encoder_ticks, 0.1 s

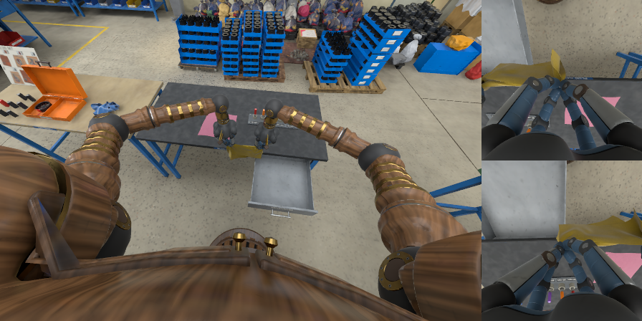R joints 31 62 -92 94 63 -87 18, 662 -36 978, 0 6 -100, 70 71 4, 0, tips 0 -4 181, 12 2 180, 2 16 177, -12 3 180. L joints 46 69 -101 100 68 -81 13, 658 171 978, 1 -5 -100, -71 70 -4, 2, tips 0 8 182, 16 -2 180, 1 -13 180, -9 -3 180. Torso joints 515. Base. Camera 105 11 1743, 50 7 -86, 15 -99 0
2396,2752,1003,3117,2764,1056,2256,0,0,-4,181,12,2,180,2,16,177,-12,3,180,2568,2830,903,3185,2822,1126,2192,2,0,8,182,16,-2,180,1,-13,180,-9,-3,180,515,0,0,2048

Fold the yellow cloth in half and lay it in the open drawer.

2394,2752,1004,3113,2765,1057,2254,0,0,15,171,-10,0,165,0,0,167,12,0,165,2567,2829,903,3182,2823,1127,2190,1,0,-12,170,-8,0,166,0,9,165,16,0,165,515,5,7,2048
